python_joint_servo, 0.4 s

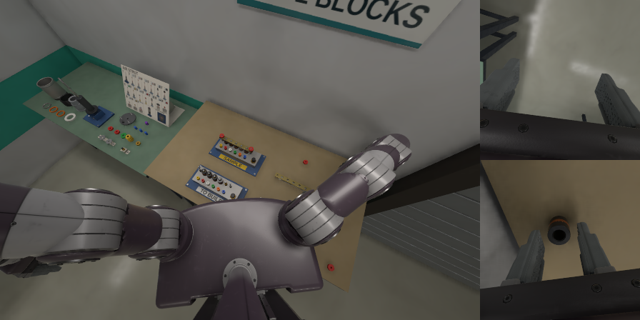R joints 60 74 22 36 0 48 -116, 324 -649 43, 0 0 -100, -82 57 0, 42. L joints 91 13 0 130 0 37 -28, 56 482 310, 0 -1 -100, -89 45 -1, 94. Torso joints 855. Base. Camera 4 -7 861, 46 -4 -89, -9 -100 0
right.servo_j([1.049, 1.285, 0.383, 0.637, 0.000, 0.841, -2.019])
right.gripper.move(0.042)
left.servo_j([1.588, 0.227, 0.005, 2.267, 0.005, 0.649, -0.492])
left.gripper.move(0.094)
torso.move(0.855)
base.move(0.000, 0.000, 0.000)

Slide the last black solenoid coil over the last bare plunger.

right.servo_j([1.047, 1.354, 0.358, 0.595, 0.000, 0.836, -2.017])
left.servo_j([1.588, 0.227, 0.006, 2.268, 0.005, 0.648, -0.491])
